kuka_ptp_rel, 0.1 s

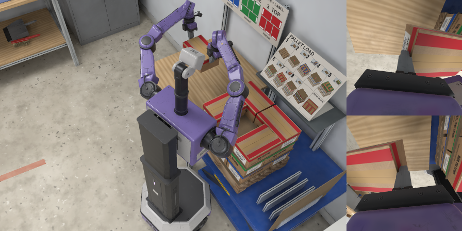R joints 118 -17 81 45 92 102 45, 503 190 372, 6 21 -97, -25 -94 -22, 0. L joints 120 53 71 61 67 133 -53, 559 410 369, -5 -21 -98, -24 -95 21, 0. Torso joints 682. Base. Camera -631 -660 1705, 41 43 -80, 71 -70 -2

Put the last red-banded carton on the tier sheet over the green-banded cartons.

R: PTP_REL {A1 0.42, A2 3.40, A3 0.31, A4 4.23, A5 0.10, A6 -0.13, A7 0.11}
L: PTP_REL {A1 0.15, A2 0.90, A3 1.37, A4 3.56, A5 0.44, A6 -0.50, A7 4.15}
L: GRIP(0.5)
